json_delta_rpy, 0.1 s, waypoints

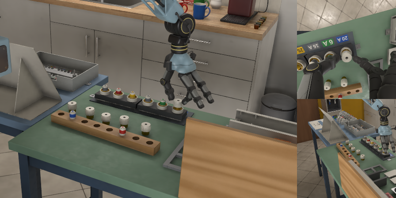R 882 -187 88, -1 -8 -100, -19 -98 8, 39, tips 0 -32 175, 30 124 157, 0 30 178, -30 124 157. Camera -410 -792 742, 79 45 -43, 51 -86 5

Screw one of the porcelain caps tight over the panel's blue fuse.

{"arm": {"position": {"x": -1.2, "y": -0.4, "z": -0.2}, "rotation": {"roll": -0.1, "pitch": 0.0, "yaw": 23.0}, "thumb": {"thumb_x": 0.0, "thumb_y": -0.1, "thumb_z": -0.1}, "index": {"index_x": 0.0, "index_y": -0.5, "index_z": 0.5}, "middle": {"middle_x": 0.0, "middle_y": -0.1, "middle_z": 0.0}, "ring": {"ring_x": 0.0, "ring_y": -1.5, "ring_z": 1.5}}}
